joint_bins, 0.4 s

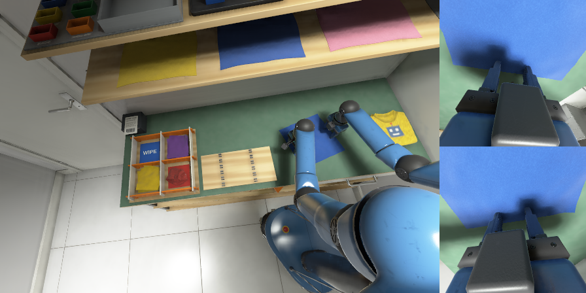R joints -15 22 62 0 -84 -93, 547 -94 14, 0 0 -100, 95 30 0, 51. L joints -14 11 79 0 -89 -59, 488 113 14, 0 0 -100, -96 -29 0, 50. Torso joints 744. Base. Camera 113 432 1044, 39 6 -92, -10 -99 -11

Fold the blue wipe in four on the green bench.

128 130 121 128 132 128 137 128 130 122 128 132 128 136 128 128 128 128
